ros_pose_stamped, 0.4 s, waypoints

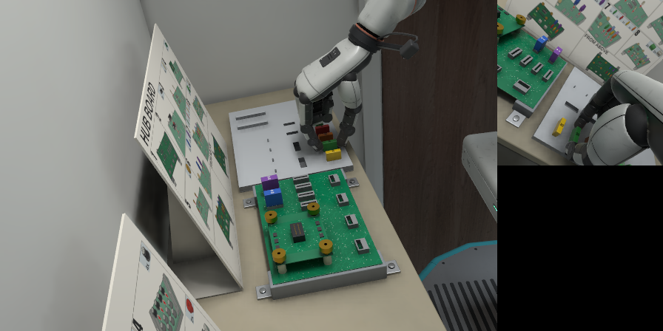R 475 -15 25, 3 1 -100, 99 11 3, 11, tips 21 42 177, 22 88 178, 9 62 96, -14 57 85, -30 58 77. Camera 528 809 561, 11 -82 -57, -99 -2 -17
pose: {position: {x: 0.4750, y: -0.0147, z: 0.0248}, orientation: {x: 0.666, y: 0.746, z: 0.011, w: 0.008}}
gripper: {position: 0.0113}
thumb: {thumb_x: 0.0213, thumb_y: 0.0424, thumb_z: 0.1766}
index: {index_x: 0.0218, index_y: 0.0877, index_z: 0.1781}
middle: {middle_x: 0.0095, middle_y: 0.0622, middle_z: 0.0957}
ring: {ring_x: -0.0137, ring_y: 0.0575, ring_z: 0.0850}
little: {little_x: -0.0299, little_y: 0.0576, little_z: 0.0768}

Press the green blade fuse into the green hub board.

pose: {position: {x: 0.4743, y: -0.0150, z: 0.0455}, orientation: {x: 0.663, y: 0.749, z: 0.011, w: 0.008}}
gripper: {position: 0.0000}
thumb: {thumb_x: 0.0223, thumb_y: 0.0523, thumb_z: 0.1746}
index: {index_x: 0.0228, index_y: 0.0787, index_z: 0.1757}
middle: {middle_x: 0.0095, middle_y: 0.0622, middle_z: 0.0905}
ring: {ring_x: -0.0137, ring_y: 0.0585, ring_z: 0.0810}
little: {little_x: -0.0303, little_y: 0.0590, little_z: 0.0728}
